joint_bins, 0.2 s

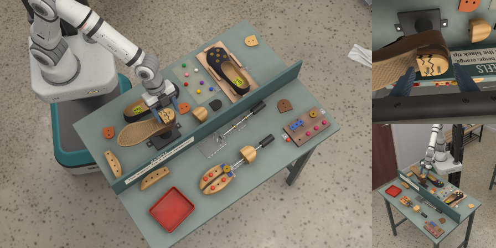R joints -54 14 113 -22 33 46, 411 400 172, 38 17 -91, -41 91 0, 67. Torso joints 439. Camera 1129 405 1766, -39 3 -92, 17 98 -4

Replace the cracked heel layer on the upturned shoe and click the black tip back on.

128 128 128 128 128 128 106 128
